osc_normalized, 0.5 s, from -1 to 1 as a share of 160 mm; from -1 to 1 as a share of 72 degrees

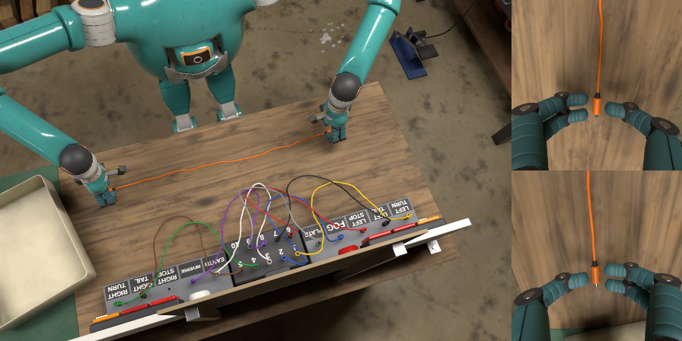R 429 -347 19, -1 -1 -100, 100 0 -1, 20, tips 0 -19 129, 12 18 130, -12 18 131. L 438 330 25, 1 0 -100, -100 -4 -1, 20, tips 0 19 129, 12 -19 130, -12 -18 130. Base. Camera 884 -59 1110, -33 12 -94, 30 95 1

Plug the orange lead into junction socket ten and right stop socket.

[0.005, -0.001, -0.144, 0.000, 0.000, 0.007, 0.84, 0.000, 0.014, 0.010, 0.000, -0.023, 0.005, 0.000, -0.025, 0.011, -0.002, -0.001, -0.127, 0.000, 0.000, 0.000, 0.76, 0.000, 0.003, 0.007, 0.000, 0.004, 0.004, 0.000, 0.005, 0.004, 0.000, 0.000, 0.000]
